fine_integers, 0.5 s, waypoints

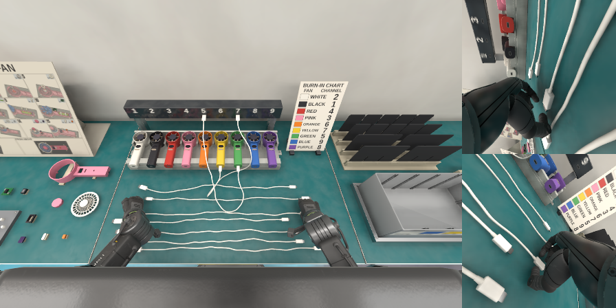R 324 -267 -2, 0 -20 -98, 100 -1 0, 12, tips 14 22 90, 15 56 91, 5 37 62, -8 34 55, -18 32 50. L 333 375 5, 0 68 -73, -100 -1 0, 14, tips 14 -20 90, 15 -58 92, 6 -36 62, -8 -34 55, -17 -33 50. Base. Head 0 56. Camera 121 0 696, 56 0 -83, 0 -100 0
32404,-26651,-175,21232,21019,-2179,1199,1414,2211,9041,1460,5647,9096,544,3694,6213,-818,3393,5520,-1770,3248,4999,33337,37530,486,-17910,17774,6994,1434,1446,-2030,9033,1451,-5808,9183,555,-3641,6190,-829,-3392,5539,-1750,-3315,5003,0,0,0,0,9758

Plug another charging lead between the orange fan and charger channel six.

32360,-26632,-294,21237,21032,-2194,1194,1388,2230,9041,1358,5654,9191,542,3694,6204,-821,3400,5521,-1748,3241,5001,32067,36554,242,-17907,17777,6977,1413,1451,-2039,9115,1452,-5811,9180,556,-3641,6198,-837,-3391,5485,-1723,-3317,5018,10,0,0,3,9749
